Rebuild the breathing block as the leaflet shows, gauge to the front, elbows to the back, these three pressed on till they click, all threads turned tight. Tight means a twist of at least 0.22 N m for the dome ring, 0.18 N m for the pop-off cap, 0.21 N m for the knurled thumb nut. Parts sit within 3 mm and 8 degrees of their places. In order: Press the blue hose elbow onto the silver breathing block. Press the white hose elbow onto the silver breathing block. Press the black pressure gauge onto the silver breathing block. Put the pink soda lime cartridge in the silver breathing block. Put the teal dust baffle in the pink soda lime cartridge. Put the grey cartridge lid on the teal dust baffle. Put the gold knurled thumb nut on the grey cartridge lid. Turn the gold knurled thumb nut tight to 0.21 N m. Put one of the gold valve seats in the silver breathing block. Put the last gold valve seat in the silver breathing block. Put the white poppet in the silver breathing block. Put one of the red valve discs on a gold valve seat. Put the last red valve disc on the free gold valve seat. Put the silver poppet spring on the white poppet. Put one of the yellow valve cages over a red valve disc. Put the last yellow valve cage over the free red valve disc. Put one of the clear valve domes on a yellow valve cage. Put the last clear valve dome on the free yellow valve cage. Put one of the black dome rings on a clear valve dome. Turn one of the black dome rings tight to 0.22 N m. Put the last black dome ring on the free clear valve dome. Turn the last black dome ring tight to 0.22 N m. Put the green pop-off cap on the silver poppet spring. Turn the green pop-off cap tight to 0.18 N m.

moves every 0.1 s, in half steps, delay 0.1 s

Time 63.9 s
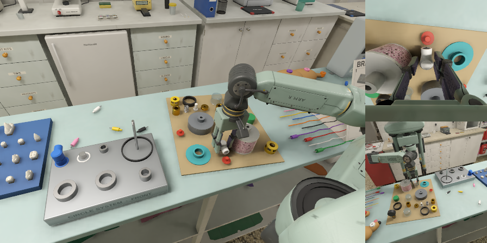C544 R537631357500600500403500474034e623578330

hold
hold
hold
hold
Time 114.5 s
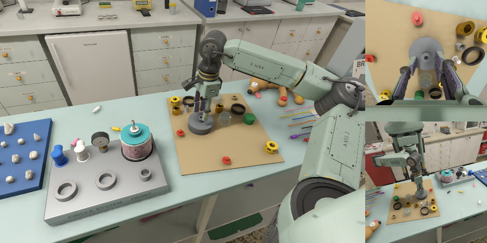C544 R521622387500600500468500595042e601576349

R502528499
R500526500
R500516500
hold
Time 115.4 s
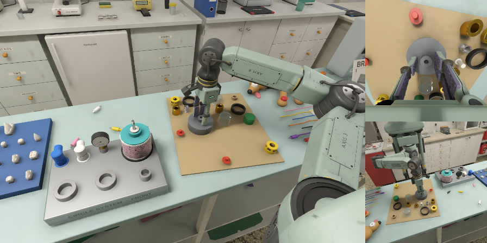C544 R521627387500600500468500595037e602578349

hold
hold
hold
hold
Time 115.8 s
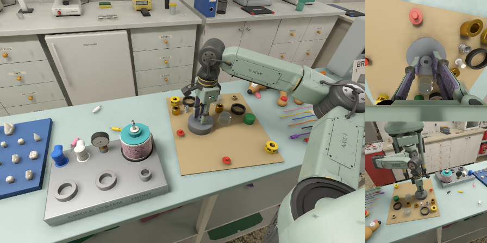C544 R521627387500600500468500595026e602578349

R500486500
R495468496
R478446485
R459430473
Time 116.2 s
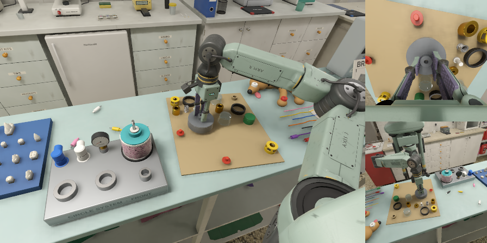C544 R520623387500600500469500595026e601577349

R443424461
R434420455
R431424452
R427428450
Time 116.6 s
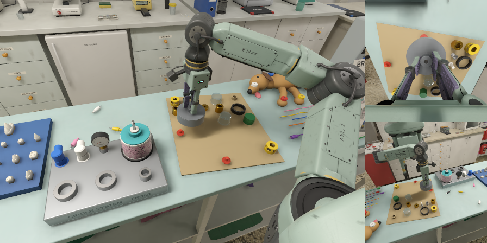C544 R508607378500600500468500595026e593567350

R424432449
R423434447
R422436446
R420440447
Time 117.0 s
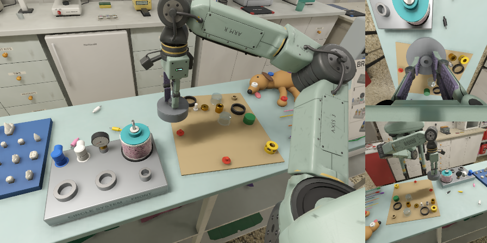C544 R492592367501600500468500595026e579557352

R417446444e419476503
R416452443e412492507
R426474448
R438494457
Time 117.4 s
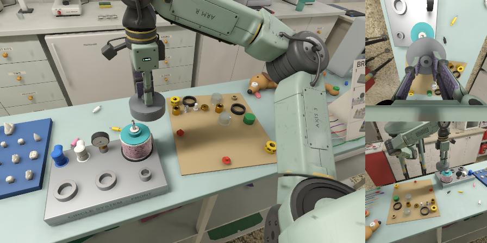C544 R475581356500600500468500595026e561552352

R457522470
R478544485
R491550496
R498538501
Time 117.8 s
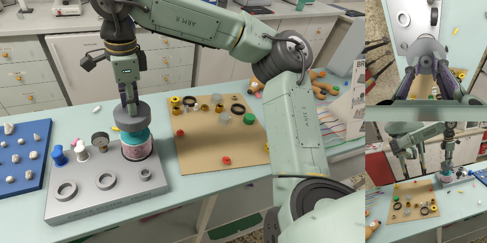C544 R467587350501600500468500595026e553552353

R500520500
hold
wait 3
R502502499
R502506499
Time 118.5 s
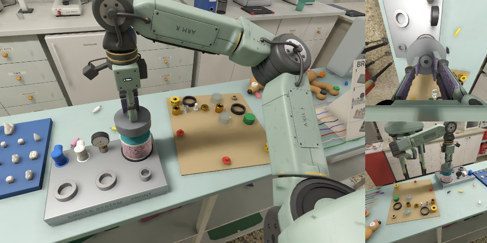C544 R467591350500600500468500595026e554554354

R500510500
R500512500
R499512498
R500510500
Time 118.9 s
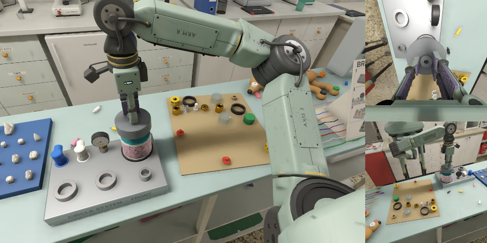C544 R467593350500600500468500595026e554555354

R500510500
R500510500
R500510500
R500510500
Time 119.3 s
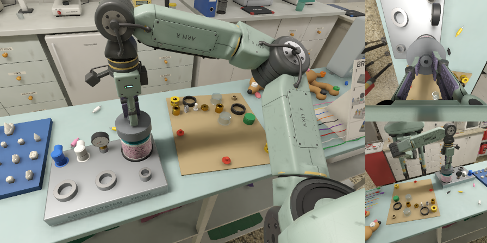C544 R467595350500600500468500595026e554556355

R500510500
R500510500
R500510500
R502510499
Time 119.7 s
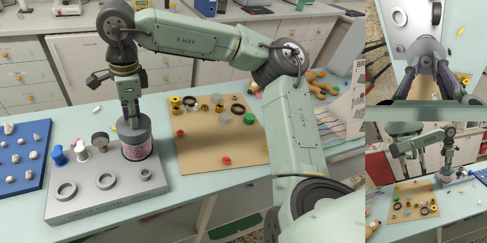C544 R467597350500600500468500595026e555557355

R502510499
R500510500
R500510500
R500510500
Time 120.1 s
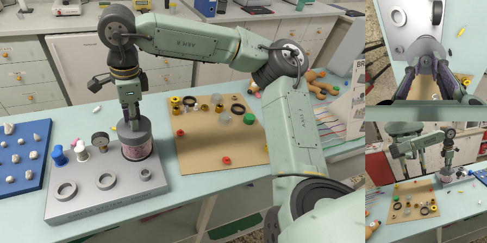C544 R467600350500600500468500595026e555558356

R500510500
R501510502
R500508500
hold
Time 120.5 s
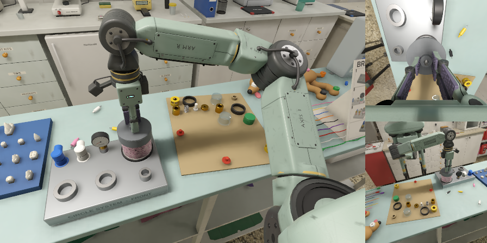C544 R467602350500600500468500595026e555559356

hold
R500502500500500500511
hold
hold
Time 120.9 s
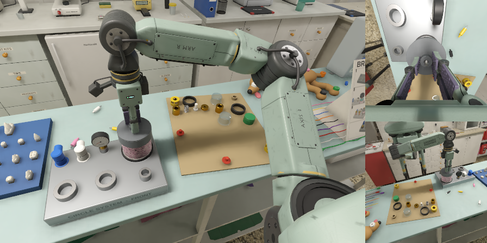C544 R467602350500600500469500595030e555559356

hold
hold
hold
R500486500
R500470500
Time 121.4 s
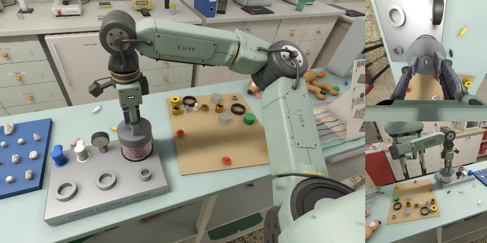C544 R467602350500600500469500595037e555559356

R500456500
R505452504
R520462518500504500500
R537480539500506500500
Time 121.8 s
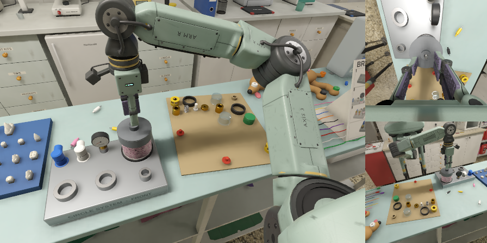C544 R467593351500600500469500595037e555556355

R557498562500510500500
R571512574500512500509
R577522580500512500500
R578528582500512500500
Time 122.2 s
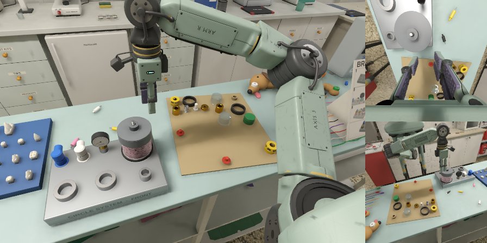C544 R480593364500600500476500597040e565557355

R576532579500512500500
R576536579499514498500
R573536578501512497500
R573538578502512499500
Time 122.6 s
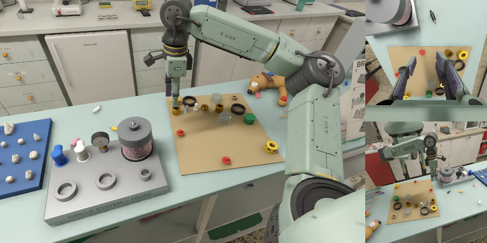C544 R496600380500600499485501599046e578563355

R575542577502512499500
R574544575500512500500
R571546574500512500500
R570548573502512499500
